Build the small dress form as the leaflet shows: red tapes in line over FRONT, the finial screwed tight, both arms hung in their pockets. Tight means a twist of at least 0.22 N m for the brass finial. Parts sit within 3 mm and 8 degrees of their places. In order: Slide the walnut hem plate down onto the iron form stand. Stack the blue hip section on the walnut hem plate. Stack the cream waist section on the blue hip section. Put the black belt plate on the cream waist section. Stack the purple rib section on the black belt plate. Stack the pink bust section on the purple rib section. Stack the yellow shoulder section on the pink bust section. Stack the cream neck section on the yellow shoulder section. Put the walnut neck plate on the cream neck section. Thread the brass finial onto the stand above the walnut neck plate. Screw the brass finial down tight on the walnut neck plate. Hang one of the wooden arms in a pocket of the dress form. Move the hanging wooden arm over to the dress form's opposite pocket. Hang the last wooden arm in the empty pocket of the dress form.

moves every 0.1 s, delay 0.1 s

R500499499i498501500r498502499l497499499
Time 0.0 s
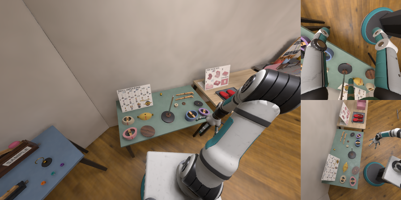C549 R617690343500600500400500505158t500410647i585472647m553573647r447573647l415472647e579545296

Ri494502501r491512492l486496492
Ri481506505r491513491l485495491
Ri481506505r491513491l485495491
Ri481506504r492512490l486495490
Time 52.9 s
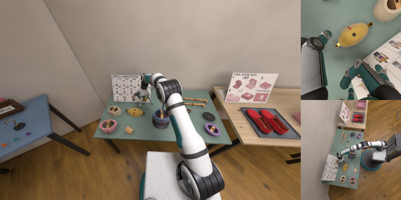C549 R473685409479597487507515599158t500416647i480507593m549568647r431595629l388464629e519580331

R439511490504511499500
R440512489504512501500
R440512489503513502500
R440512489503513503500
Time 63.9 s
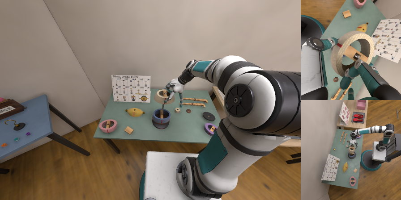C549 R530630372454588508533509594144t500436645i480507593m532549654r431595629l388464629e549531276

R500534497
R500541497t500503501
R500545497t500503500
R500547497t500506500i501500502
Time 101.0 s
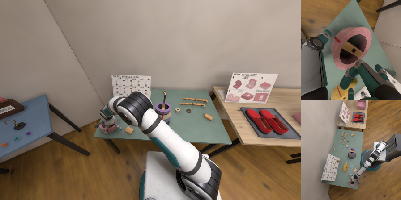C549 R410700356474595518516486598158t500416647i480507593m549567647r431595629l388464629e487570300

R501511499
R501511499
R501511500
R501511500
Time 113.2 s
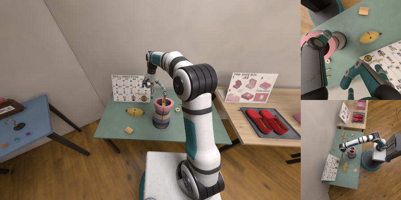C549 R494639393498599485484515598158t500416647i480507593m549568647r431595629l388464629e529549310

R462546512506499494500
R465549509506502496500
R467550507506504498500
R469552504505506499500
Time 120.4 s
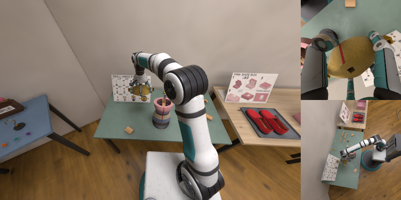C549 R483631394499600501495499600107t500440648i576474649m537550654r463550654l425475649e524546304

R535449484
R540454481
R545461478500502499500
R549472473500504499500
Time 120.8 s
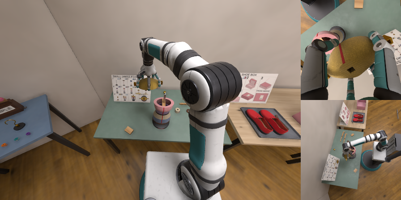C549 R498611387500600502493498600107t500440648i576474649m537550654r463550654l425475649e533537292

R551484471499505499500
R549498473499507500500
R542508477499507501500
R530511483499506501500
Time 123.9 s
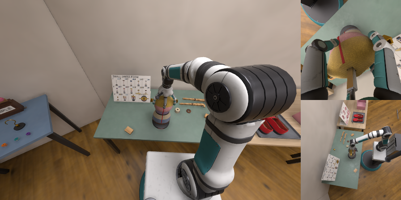C549 R525641372500600503506497600107t500440648i576474649m537549654r463549654l425474649e542532281

hold
R501500499t500507498i488505503l513505503
Rt500502500i492504502m496496500r504497500l509504502
Rt500489502i505499498m504507499r496507499l492498498
Rt500474502i527493487m512518496r489518496l479495492
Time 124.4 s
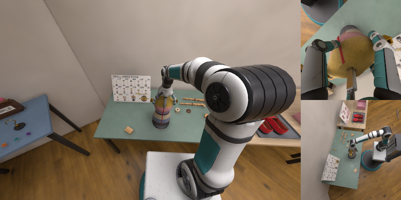C549 R525642372500600503506497600105t500442648i577474649m537550654r462550654l424474649e542532281

Rt500471498i531491484r488518495l465490481
Rt500483498i527492484m512517494r488517494
Rt500491498i514496490
Rt500496499i507498494l494498494
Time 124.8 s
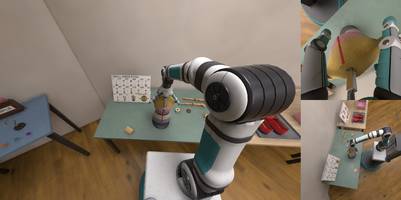C549 R525642372500600502506498600156t500412648i608465633m550569649r450569648l391465633e542532282

Rt500497499
R501498498t500502499m500500499r501499499
R501491498t500506500m497496500r503496500
R501481499t500509500m495494500r505494500
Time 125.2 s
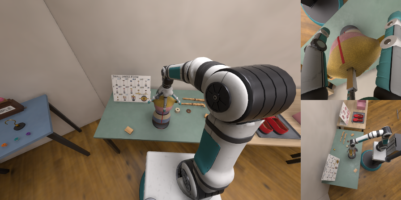C549 R525641372500600502506498600158t500411647i613463629m552572647r448571647l388464629e542532281

R501468500t500510500m494492500r505493500
R502458499t500510499m494492499r506492499
R503453500t500507499m494492499r506492499
R505454502500501501500t500506500m494492500r506492500
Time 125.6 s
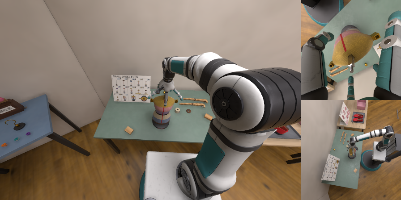C549 R525627372500600503506497600136t500424646i613463629m544561647r455562647l387463629e543531277

R512465509499502502500t500505500m494491500r506492500
R522479518499503503500t500506500m494491500r506491500
R533495528500503505500t500507500m493491500r507490500
R539506534501504506500t500508500m493491500r507490500
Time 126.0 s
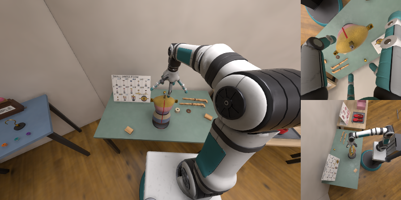C549 R532614378496600502509498600114t500431646i613463629m537551647r463552647l387463629e545531276

R542516536501503506500t500508500m493490500r507491500
R540523535502501505500t500508500m493490500r507491500
R538530533503500504500t500508500m494491500r506491500
R535535531504498503500t500508500m497496500r503496500
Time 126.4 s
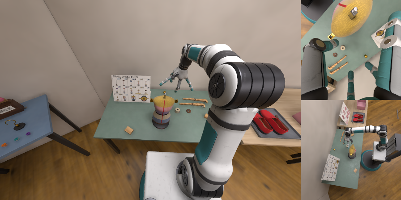C549 R548622393488599504513498599089t500441646i613463629m529540647r471540647l387463629e549535290

R532540528504495502500t500509500m498497500r502497500
R530544524504493501500t500510500r501498500
R527549519503490499500t500503500m497496499r503496499l500500501
R524551514503487497500t500512497i497501502m492489497r508488497l502500502
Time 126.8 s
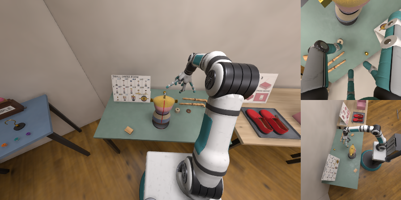C549 R561640405484599507505494600075t500453646i613463629m526536647r474536647l387463629e555543304

R520554509503484495500t500502500i500500499m501500500r500500501l500500501
R517555504502481494500t500505500i500500499m499499500r501499500l501500501
R513557499501478494500t500497501i502499498m504505501r496506501l499500499
R509558495501476494500i501500500
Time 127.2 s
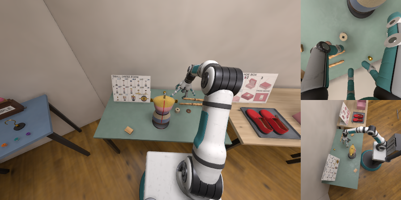C549 R570664409489599505479492597065t500458646i612464630m524532646r476532646l388463630e559553315

R505558491500474494500t500498501m502503501
R502556488499473494500r499501500
R499551487499475494500
R498543488499478496500
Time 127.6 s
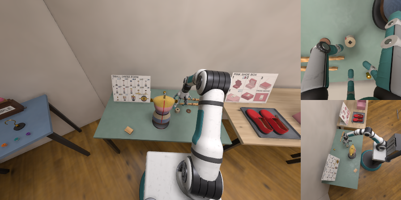C549 R572689405496600501443497582072t500456647i613464629m526535647r474536646l387463629e560562324

R498531491500484497500
R498520493500490498500i500500499
R499509495500495499500
R500503497500498500500
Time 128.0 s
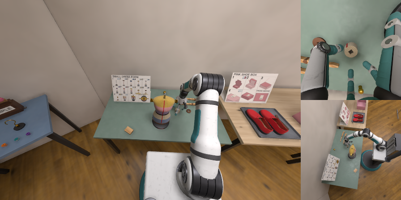C549 R571701402500600500427500568072t500456647i612464630m526536647r474536646l387463629e559568328

hold
Ri500500501
hold
Ri500499500
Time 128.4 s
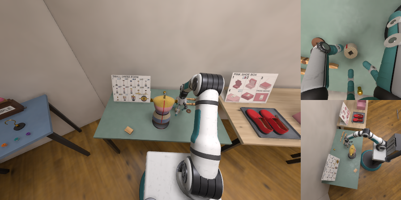C549 R571702401500600500426500568072t500456647i613464629m526536647r474536646l387463629e559568329

hold
hold
R500499500i503500498
Ri504499497
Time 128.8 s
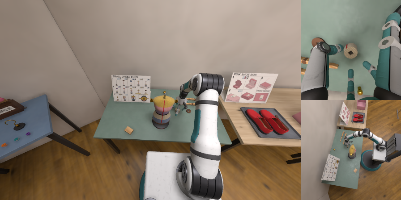C549 R571701401500600500426500568072t500456647i610464631m526536647r474536646l387463629e559568329

Ri502500498
hold
hold
R500504499i503499497
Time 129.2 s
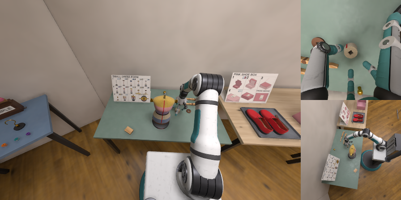C549 R571701402500600500426500568072t500456647i611464631m526536647r474536646l387463629e559568329

R500509499500501500500
R500511500
R500511500500501500500i502499498
R501511499
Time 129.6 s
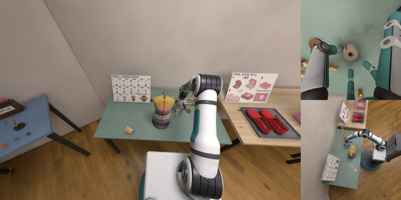C549 R571705402500600500427500568072t500456647i612464630m526536647r474536646l387463629e559570330

R501511499
R501511499500501500500
R500511499
R500511499
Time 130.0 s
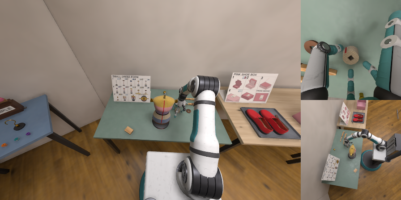C549 R571711402500600499428500569072t500456647i613463629m526536647r474536646l387463629e560575332

R500511499
R500510500
R500508499
R501505499
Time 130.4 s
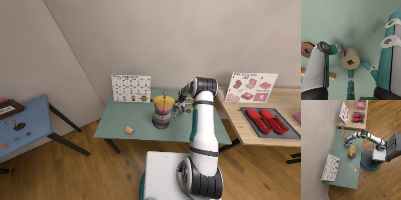C549 R571715402500600499428500569072t500456647i613463629m526536647r474536646l387463629e560577334

hold
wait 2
Rt500504500m498497500r502498500
R500499499t500506500m497496500r503496500
Rt500506500m497496500
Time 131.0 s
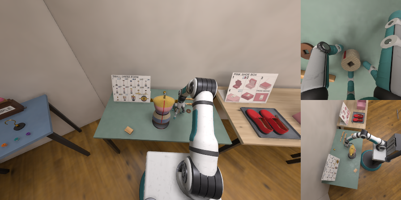C549 R571716402500600500428500569069t500458647i613463629m525534647r475535646l387463629e560578334

Rt500506500m497496500r503496500
Rt500506500m497496500r503496500
Rt500506500m497496500
Rt500506500m497496500r503496500
